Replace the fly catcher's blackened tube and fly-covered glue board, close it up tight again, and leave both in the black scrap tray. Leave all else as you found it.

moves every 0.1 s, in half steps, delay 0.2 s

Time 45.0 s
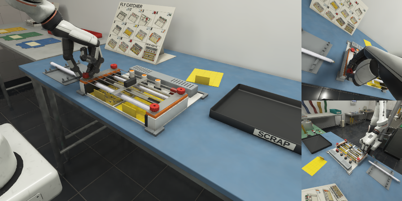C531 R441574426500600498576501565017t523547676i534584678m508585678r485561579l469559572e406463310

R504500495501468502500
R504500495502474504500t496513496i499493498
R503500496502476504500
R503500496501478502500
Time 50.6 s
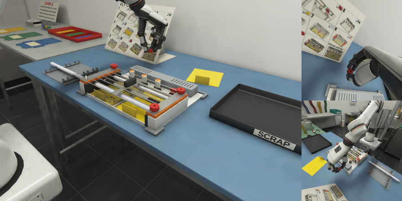C531 R501569486498600499587502549017t522546676i534584677m509586678r485561579l469559572e433482375

R500560500498540496500
R499542498498528496500
R499528498499518498500
R501520497500514500500
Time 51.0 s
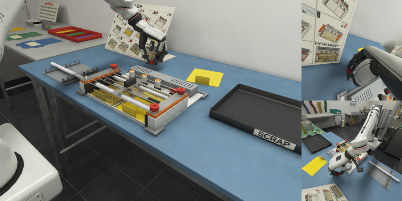C531 R503585488499600500599501512017t522546676i534584677m509586678r485561579l469559572e434492386

R501516497499512498500
R501508497
Rt500509498i499497499m500494498
R500502496t500511497i499496499
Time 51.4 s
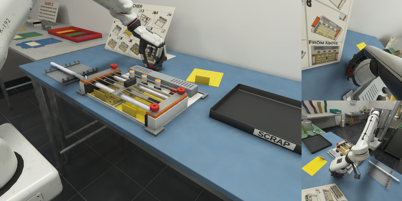C531 R503590488500600500600500500017t522546676i534584677m509585678r485561579l469559572e434497390

Rt500512497i499495499m500493497
R500502496501500502500t500510498i499496499m500494498
Rt500503499i500499499m500498499
Rt500499500i500501500m500501500
R499502498t500499500i500502500m500501500
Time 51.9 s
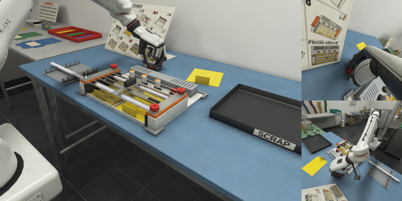C531 R503590488500600500600500500017t522546676i534584678m509585678r485561579l469559572e434497390

Rt500498500i500502500m500502500
Rt500497500i500502500m500503500
Rt500494500i500507500m500507500r500499502l500499502
R501500497500498500500t500489500i500510500m500511500
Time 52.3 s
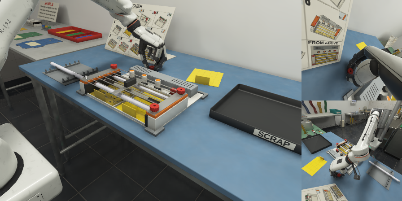C531 R503590488500600500600500500021t522544676i534586677m509587678r485561579l469559572e434497390

R501498497t500488500m500507500r500497508l501497507
R500488496t500490501i500505501r500498506l501499505
R500474496500502500500t500494501l502497505
R499452498500514500500t500502500r500500503l501498504
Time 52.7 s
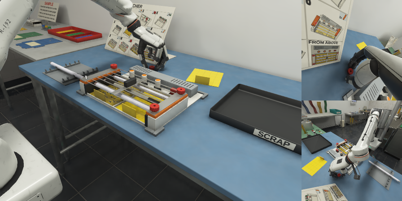C531 R503590488500600500600500500040t522535676i534595677m509597678r486559583l469557575e434497390

R500438500500528500500t500505500r500500503l501498504
R499426498499538498500t500505500r500500503
R497422495497544499500r500500503l501501502
R489432488498546501500r500500503
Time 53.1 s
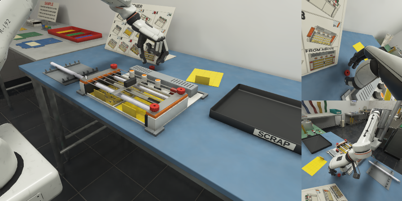C531 R503581488500600501599500490043t522533677i534598678m509597678r486558589l470554582e433498391

R477446479498548501500l500501501
R462460464498550501500
R448472451498556501500r500499501
R431484433498566501500
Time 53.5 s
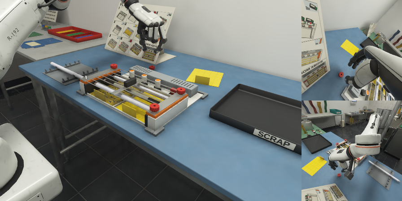C531 R500567486501600501590500457041t522535677i534598678m509597678r486558593l470555584e434508397

R415496421496572502500
R408500412496576502500
R406502408497578504500
R412502411496574505500
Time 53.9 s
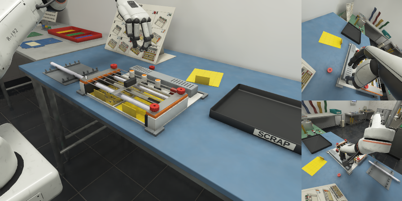C531 R486562474501600502560501420041t522535677i534597678m509597678r486557594l470555584e431506397

R424508421494570506500
R446526439494570506500
R467542461496568505500
R486548478496558505500
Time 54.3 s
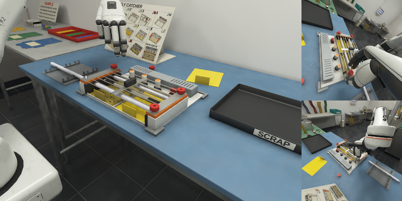C531 R468563457502600502507502400041t522535677i534597678m509597678r486557594l470555584e429494390

R495542487497548504500
R498530492499536503500
R499520494499524503500
R500510496501512502500
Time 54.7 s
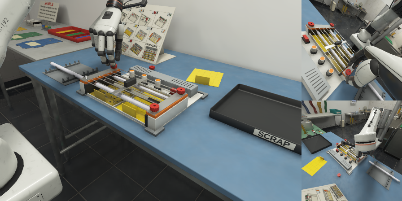C531 R463572452501600500464500407041t522535677i534597678m509597678r486557594l470555584e433496389

hold
hold
hold
hold
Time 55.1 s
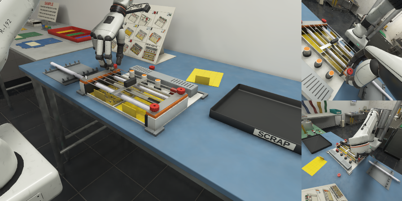C531 R463575452500600500454500411041t522535677i534597678m509597678r486557594l470555584e435497389

R501500497t500506500i500493500m500495500
Rt500512500i500488500m500489500
R501500497t500512500i500488500m500488500
Rt500504499i499497499m500498499r500500499
Rt501508497i499496498m500498498r500501497l501501497
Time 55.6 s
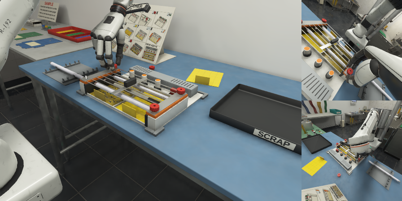C531 R463575452500600500454500411029t522541677i534591679m509592678r486557594l470555584e435497389

Rt501513496i498494498m499496498r500500496l501501496
Rt501514496i499493498m499494498r500500496
R498498496500498500500r500500496l501501496
R498498496500482500500i499493498r500500496
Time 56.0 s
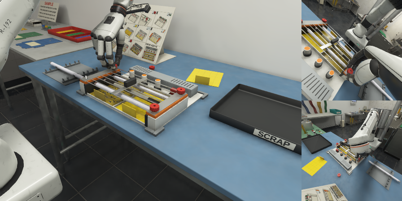C531 R463575452500600500454500411019t521546676i534586678m509587677r486557591l470556582e435497389

R499498498500462500500r500501496l501501497
R498498496500434500500r500501496l500501497
R500498496500412500500r500501496l500501497
R500496496500402500500
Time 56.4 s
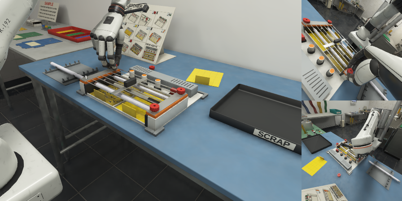C531 R463575452500600500467500406017t522547676i534586678m508586677r486557586l470557577e433496390

R500496496500400500500t499513497r500501497l500501497
R500496496499398498500
R500496496499398498500r499502498
R500498496499402498500
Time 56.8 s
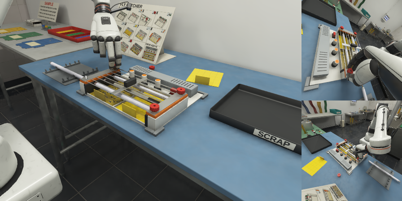C531 R463575452499600501536501407017t522547676i533585678m508586676r486558582l470559574e423486383

R499498494499404498500
R501498493502406499500t499513496r500502499
R501498493502406499500
R501498493502408499500
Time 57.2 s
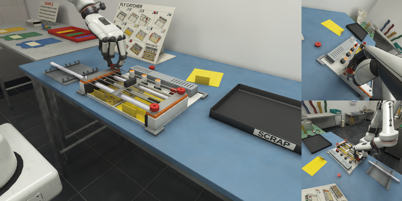C531 R463575452499600499590500456017t522547676i533585678m508585676r486560580l469559572e416474368

R502498495502412499500
R503498494503416501500
R502500492503418501500
R502500492503430501500
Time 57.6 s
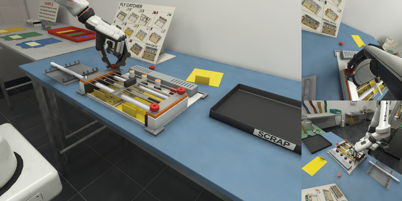C531 R463575452500600499597500525017t522547676i533585678m508585676r486561580l469559572e413465349

R503500494503444501500
R502500495503454501500t497512496
R502500495501462502500
R504500495501468502500
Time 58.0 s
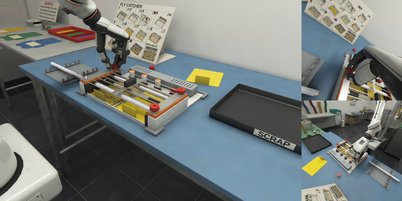C531 R463575452500600499571501570017t522547676i534585678m508586676r486561580l469559572e413463339

R504500495503472501500
R503500496503474501500
R503500496501476502500
R503500496501476502500
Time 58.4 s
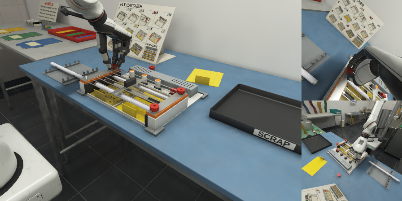C531 R463575452501600500550500586017t521548676i534585678m508586677r486561580l469559572e414463337

R503500496501476502500
R503500496500474500500
R504500498498472501500
R504500498499470503500t498511497m501494498
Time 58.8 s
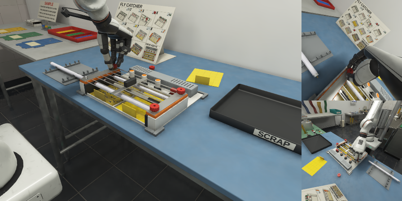C531 R463575452501600500534500594017t521548676i534585678m508587677r486561580l469559572e415463337

R503500496501468502500
R503500496501462502500
R504500498501456502500
R504500498501448502500
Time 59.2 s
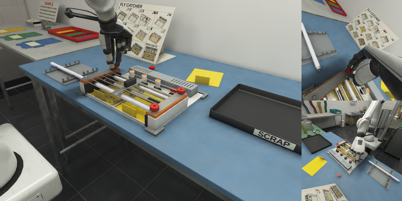C531 R463575451501600500511500599017t521547676i534585678m509587677r486561580l469559572e417463339

R504500498499442503500
R504500498499434503500
R502500499499428503500
R502500499500422504500
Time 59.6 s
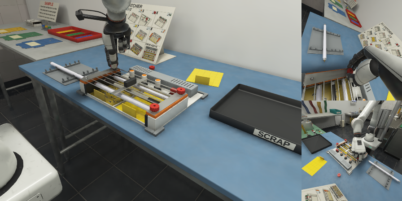C531 R463575451501600500473500596017t521547676i534585678m509587677r486561580l469559572e423466345

R502500499500418504500
R502500499499418503500
R502500499496420502500
R503500501496438502500t500512497i499495499
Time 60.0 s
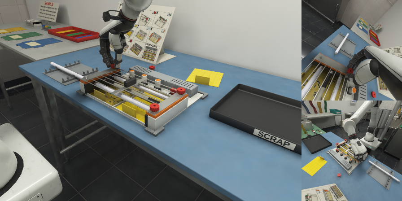C531 R463575451501600501425500566017t520547676i534585678m509586677r486561580l469559572e433472357

R500500500496460502500
R500500500496480502500
R500500500498494501500
hold
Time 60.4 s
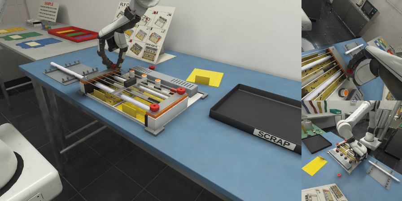C531 R463575451501600501403501524018t521547676i534585678m509586677r486561580l469559572e440480368

hold
hold
Rt500506498i499497499m500497499
R499500498500498500500t500499500i500499500m500499500
Ri500501500m500501500
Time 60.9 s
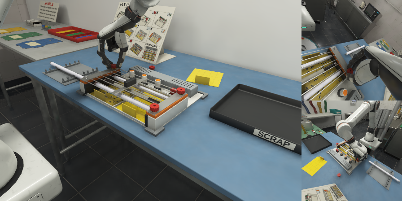C531 R464575452500600500402500522017t521547676i534585678m509586677r486561580l469559572e440481369

R499500498500504500500t500499500i500502500m500502500
R501498497500518500500t500499500i500503500m500503500
R501496497500536500500t500498500i500503500m500503500
R500494496502562499500t500493500i500509500m500506501r500497504l500498504
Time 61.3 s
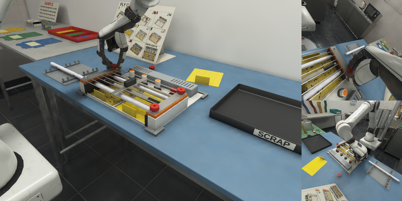C531 R463575452500600500403500522021t521545676i534586678m509587677r486561580l469559572e440481369

R498492496502582499500t500494500i500507500r500496505
R498490496502588499500t500496500i500504500r500498508l501498508
R498492496504590498500r500499505l501499506
R500494496505584497500r500500503
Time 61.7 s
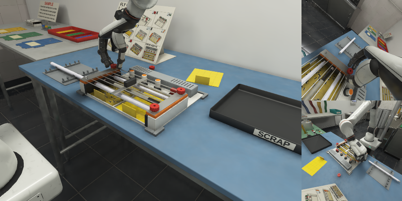C531 R463575452500600499421501561034t521539676i534595678m509593678r486558583l469557575e435474359

R500496496503576496500r500500503l500500502
R498496496503568496500r500500503l500500503
R497496499503560496500r500500503
R498496496503550496500r500500503
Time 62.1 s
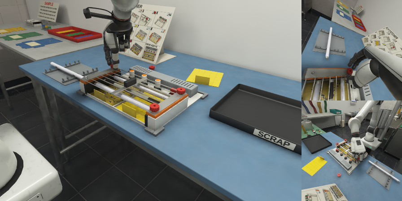C531 R463574451499600499473501596035t521538676i534595678m509594678r486558589l469556581e424466346

R499498498500544496500l501499501
R499496498500538496500
R499496498501534497500
R499498498501532497500
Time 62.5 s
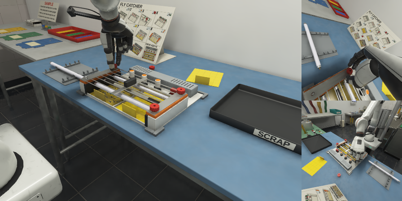C531 R463574451499600499514501599035t521538676i534595678m509594678r486557593l469556584e417464339

R499498498501528497500
R499498498501526497500
R499498498499526498500
R500498500499528498500
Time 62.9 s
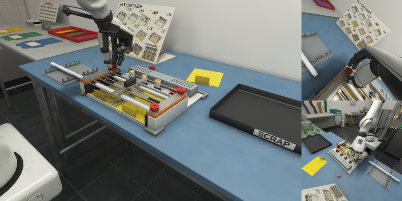C531 R463574451499600500537500593035t521538676i534595678m509594678r486557593l470555585e415463336

R502498499499530498500
R499498498499532498500
R499498498499536498500
R500498500499546498500
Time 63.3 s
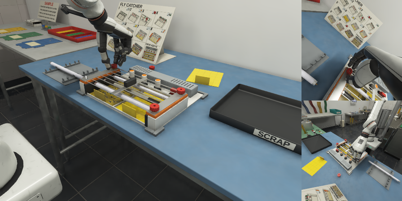C531 R463574451499600500556500583035t521538676i534595678m509594678r486557593l470555585e414463336

R502498499498556496500
R502498499498572496500
R503496501498586496500
R501498502498592496500
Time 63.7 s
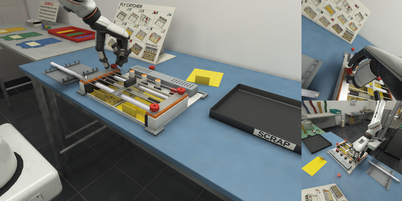C531 R463574451499600500581501558035t521538676i534595678m509594678r486557593l470555585e413463339

R498500501497596499500
R500500500497598499500
R500500500496598500500
R499502498496598500500
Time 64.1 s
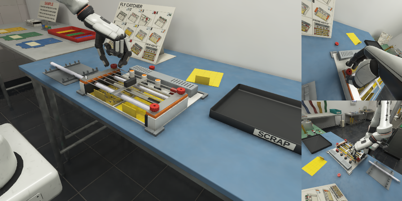C531 R463573452500600501600500494035t521538676i534595678m509594678r486557593l470555585e414467355

R499502498496596500500
R499502498498598501500
R499502498499596503500
R501504497499596503500
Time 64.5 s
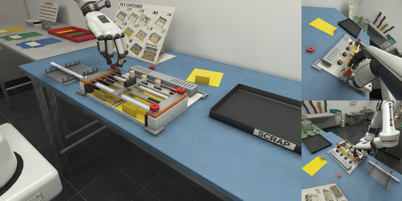C531 R463573452501600501569500428035t521538676i534595678m509594678r486557593l470555585e418478375

R502506499499598503500
R502506499499592503500
R501506497502584504500
R498504496502564504500
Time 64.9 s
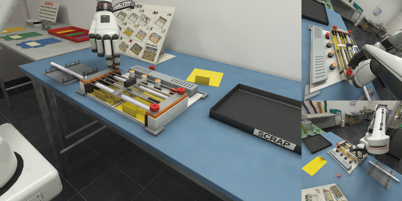C531 R463574452501600500503500400035t521538676i534595678m509594678r486557593l470555585e427492388

R499500498502540504500
R499500498501518502500
R501498497501504502500
R499498498501500502500
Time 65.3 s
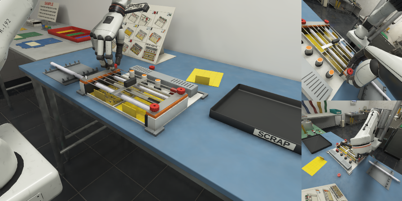C531 R463575452501600500455500410035t521538676i534595678m509594678r486557593l470555585e435497389

R501498497
Rt500503500i500497500m500497500
Rt500508500i500494500m500495500
Rt500510500m500495500
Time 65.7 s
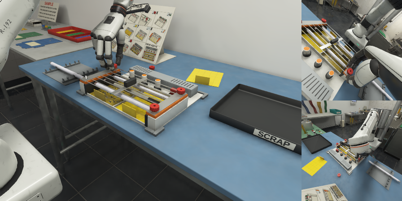C531 R463575452500600500453500411035t521538676i534595678m509594678r486557593l470555585e435497389

Rt500504500i500494500m500495500
Rt500498500i500495500m500495500
Rt501502499i499499499m500500499
Rt501509498i499498499m500499499r500500498l500501498
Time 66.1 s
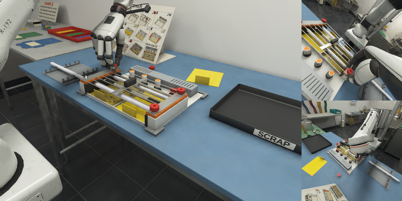C531 R463575452500600500454500411023t521545677i534588678m509588678r486557593l470555585e435497389

Rt501515496i499496498m500496498r500500496l501500496
R501498497500498500500t501515496i499495498m499494498r500500496l501501496
R500498496500482500500t501515496i499494498r500500496l501501496
R498498496500462500500r500500496l501501496
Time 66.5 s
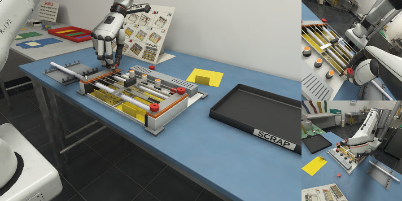C531 R463575452500600500454500411020t521546676i533587678m509587677r486557591l470556582e435497389

R498498496500434500500m500495498r500501496
R500498496500412500500r499501496l500501497
R500496496500402500500r499501496l500501497
R500496496500398500500
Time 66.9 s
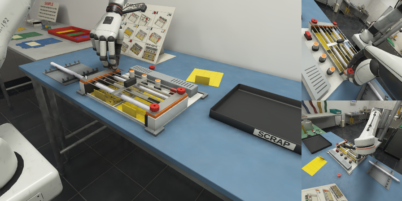C531 R463575452500600500481500402019t522546676i533586677m508586677r486558586l471557577e431495389

R500496496499398498500t500514496r500501497l500501497
R499496494499400498500
R501496493499402498500
R502496495501404497500r499502499l500501499
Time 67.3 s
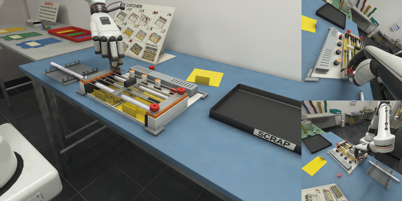C531 R463575452499600500553501415019t522546676i533586677m508586677r486558582l470558574e421483380

R502496495502406499500
R501496493502406499500
R501498493502408499500
R503498494502410499500
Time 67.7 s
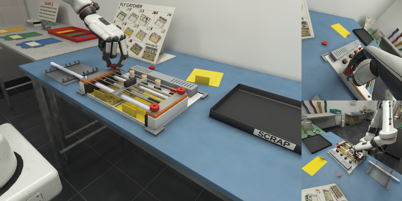C531 R463575452499600499596501473019t522546676i533586677m509586677r485560580l469560572e415471363

R503498494503412501500
R502498492503418501500
R502498495503432501500t498515496i499495499r500501499
R502498495503444501500
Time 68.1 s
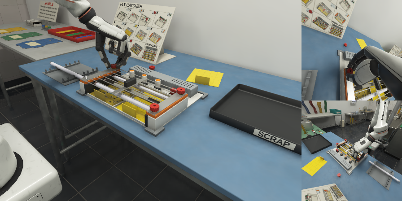C531 R463575452500600499591501541019t522546676i533586677m509585677r485560580l469560572e413464345

R503498494503454501500
R504500495503464501500
R504500495501470502500
R504500495501472502500
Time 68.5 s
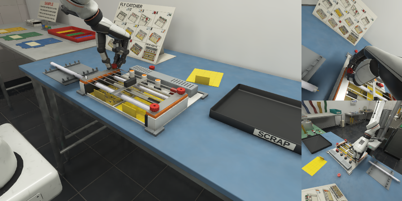C531 R463575452501600499565500576019t521547676i533587678m509587677r486561579l469560572e413463338

R503500496501474502500
R503500496501476502500
R504500498501476502500
R504500498501474502500
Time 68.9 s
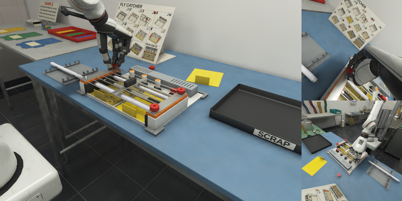C531 R463575452501600499547500589019t521547676i533587678m509587677r486561579l469560572e414463337

R503500496501474502500
R504500498501472502500
R504500498501470502500t498513496
R504500498501466502500
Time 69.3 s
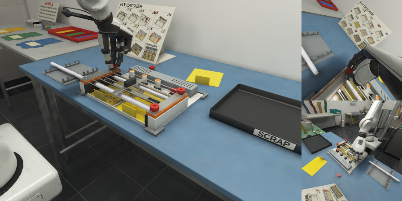C531 R463575451501600500529500596019t521547676i533587678m509587677r486561579l469560572e415463337

R504500498501460502500
R504498498501456502500
R504500498501450502500
R504500498501442502500
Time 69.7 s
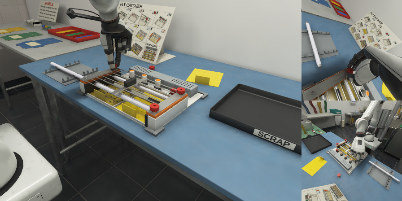C531 R463575451501600500503500600019t521547676i533587678m509587677r486561579l469560572e419464340

R504498498499434503500
R502498499499428503500
R503500501499422503500
R503498501499416503500
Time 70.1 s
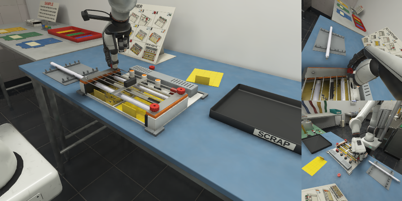C531 R463575451501600500460500592019t520547676i533587678m509587677r486561579l469560572e426467347

R503498501497416504500
R503498501497420504500
R500498500497438504500
R500498500498460501500
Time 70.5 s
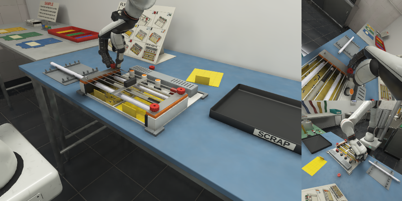C531 R464575451501600501414500552019t520547676i533587678m509587677r486561579l469560572e436475361

R500498500498480501500
hold
hold
Rt499510497i500496499m500495498
